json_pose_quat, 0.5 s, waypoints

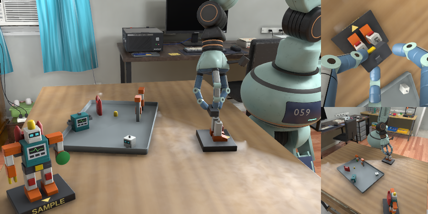R 220 -396 114, 40 -5 -92, 36 -91 20, 37, tips 0 -20 147, 34 20 147, -17 11 148. Base. Camera 1053 -667 423, -93 14 -35, 14 99 1
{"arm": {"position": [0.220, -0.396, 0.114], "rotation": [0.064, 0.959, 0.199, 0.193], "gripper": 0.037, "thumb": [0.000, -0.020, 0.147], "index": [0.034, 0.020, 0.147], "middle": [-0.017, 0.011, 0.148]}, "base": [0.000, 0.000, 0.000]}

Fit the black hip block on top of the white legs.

{"arm": {"position": [0.228, -0.384, 0.107], "rotation": [0.062, 0.959, 0.199, 0.194], "gripper": 0.022, "thumb": [0.000, -0.011, 0.144], "index": [0.033, 0.019, 0.147], "middle": [-0.009, -0.001, 0.142]}}
